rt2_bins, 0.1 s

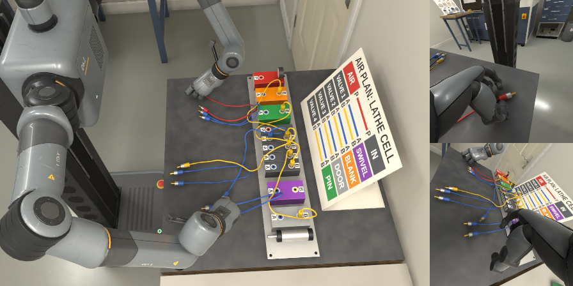R 438 -347 119, 0 -1 -100, 57 82 -1, 39, tips 17 9 116, 27 84 117, 6 44 75, -13 40 67. L 368 224 11, -26 40 -88, 72 69 10, 13, tips 17 -26 107, 26 -67 109, 6 -44 75, -13 -40 66. Base. Camera 452 -737 1137, -2 54 -84, 100 -4 -5

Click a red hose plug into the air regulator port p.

0 128 128 128 128 128 128 151 128 128 128 128 128 128 128 128 128 128 128 128 128 128 126 128 128 128 220 128 128 128 128 128 128 128 128 128 128 128 128 128 128 128
